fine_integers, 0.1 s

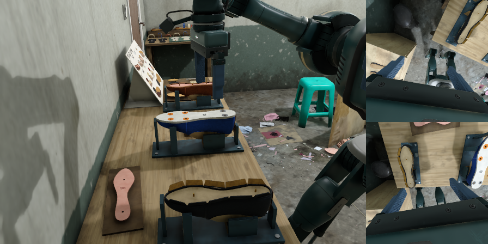R 476 -68 336, 0 0 -100, 0 -100 0, 110. L 323 262 404, 0 0 -100, 0 -100 0, 110. Base. Camera 676 524 541, -20 -88 -43, -97 25 -5
47593,-6807,33632,31413,-2,-21,11000,32327,26217,40416,31398,8,10,11000,0,0,0

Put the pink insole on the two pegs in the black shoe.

47615,-6797,33615,31419,-3,-5,11000,32356,26229,40401,31409,7,-7,11000,2885,-1398,958
